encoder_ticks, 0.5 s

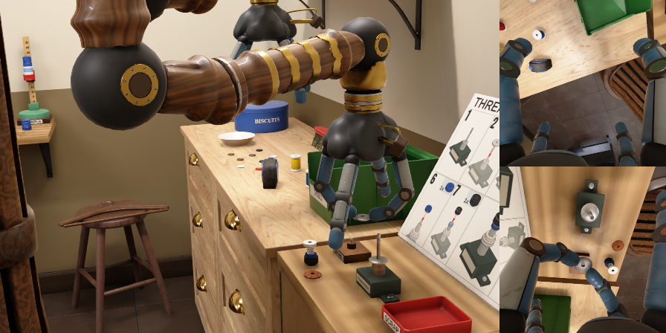R joints -14 -8 13 106 2 -98 -115, 480 -249 93, 0 0 -100, -44 90 0, 21, tips 0 -20 163, 134 0 167, 0 20 164, -134 0 167. L joints -73 41 88 107 -43 -104 63, 586 131 259, 0 0 -100, 0 -100 0, 195, tips 0 110 179, 110 0 179, 0 -110 179, -110 0 179. Torso joints 631. Camera -255 -940 444, 57 78 -25, 80 -60 -4
1892,1958,2196,3252,2068,937,736,21,0,-20,163,134,0,167,0,20,164,-134,0,167,1220,2517,3051,3265,1561,867,2762,195,0,110,179,110,0,179,0,-110,179,-110,0,179,631

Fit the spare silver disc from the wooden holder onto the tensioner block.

1929,1917,2251,3296,2087,925,649,6,0,-17,161,134,0,167,0,14,160,-134,0,167,1221,2517,3050,3263,1561,867,2762,195,0,110,179,110,0,179,0,-110,179,-110,0,179,631
